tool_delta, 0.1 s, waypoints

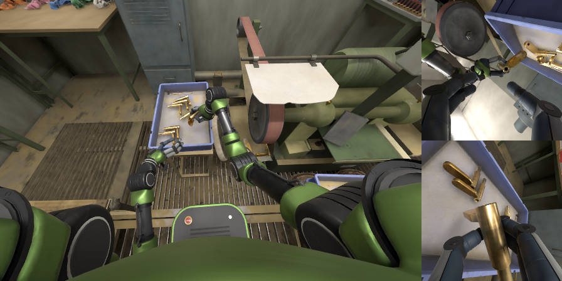R -103 632 568, -69 62 38, -38 -76 53, 0, tips 0 -1 140, 12 0 142, -12 1 142. L -172 588 359, 62 11 78, -73 45 52, 51, tips 0 35 145, 12 -34 147, -12 -34 147. Base. Head -4 58. Camera 1284, 0 85 53, 100 0 0

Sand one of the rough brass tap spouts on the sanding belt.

R501503503502504495500t500518489i500485491m500483489 L497504497498499499501t500499499i500500499m500500499 B500500501 E495499
